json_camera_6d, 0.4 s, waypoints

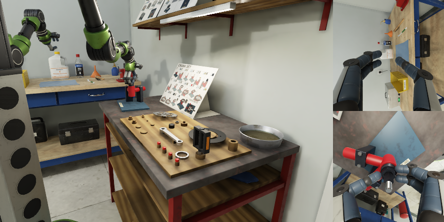R -225 -170 1313, 0 95 30, -31 29 -91, 26, tips 0 -23 129, 12 21 130, -12 21 130. L -724 -440 1333, -4 1 100, 0 100 -1, 30, tips 0 24 145, 12 -23 146, -12 -23 146. Base. Camera 1223, 1 -95 -30
{"right": {"position": [-0.225, -0.170, 1.313], "rotation": [0.951, 0.097, -0.293, -0.309, 0.286, -0.907], "gripper": 0.026, "thumb": [0.000, -0.023, 0.129], "index": [0.012, 0.021, 0.130], "middle": [-0.012, 0.021, 0.130]}, "left": {"position": [-0.724, -0.440, 1.333], "rotation": [0.999, -0.002, 0.039, 0.002, 1.000, -0.006], "gripper": 0.030, "thumb": [0.000, 0.024, 0.145], "index": [0.012, -0.023, 0.146], "middle": [-0.012, -0.023, 0.146]}, "base": [0.000, 0.000, 0.000]}

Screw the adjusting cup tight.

{"right": {"position": [-0.226, -0.169, 1.312], "rotation": [0.379, 0.277, -0.883, -0.925, 0.106, -0.364], "gripper": 0.009, "thumb": [0.000, -0.016, 0.126], "index": [0.012, 0.018, 0.128], "middle": [-0.012, 0.016, 0.129]}, "left": {"position": [-0.724, -0.440, 1.332], "rotation": [0.999, -0.001, 0.039, 0.001, 1.000, -0.006], "gripper": 0.030, "thumb": [0.000, 0.024, 0.145], "index": [0.012, -0.023, 0.146], "middle": [-0.012, -0.023, 0.146]}, "base": [0.000, 0.000, 0.000]}
